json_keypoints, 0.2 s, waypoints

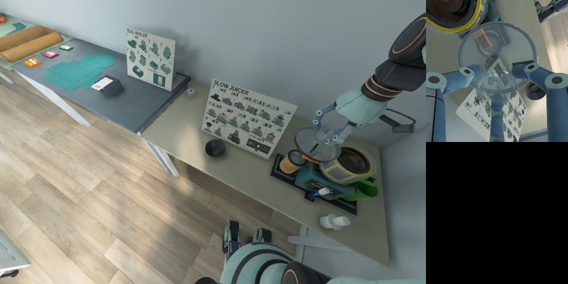R 376 -64 1105, 0 0 -100, -29 96 1, 47, tips 0 -32 146, 27 16 146, -28 16 146. Base. Camera 43 226 1462, 52 12 -85, 23 -97 0
{"arm": {"points": [376.6, -64.6, 1224.5, 386.0, -96.2, 1104.3, 366.2, -32.0, 1104.7], "thumb": [0.0, -31.7, 146.2], "index": [27.0, 15.7, 145.8], "middle": [-27.6, 16.1, 146.3]}, "base": [0.0, 0.0, 0.000]}

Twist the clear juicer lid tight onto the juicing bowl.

{"arm": {"points": [371.2, -116.2, 1233.5, 381.6, -140.7, 1113.6, 360.2, -92.8, 1113.4], "thumb": [0.0, -21.3, 142.4], "index": [15.2, 9.3, 141.1], "middle": [-15.2, 7.5, 141.3]}, "base": [0.2, -0.3, 0.000]}
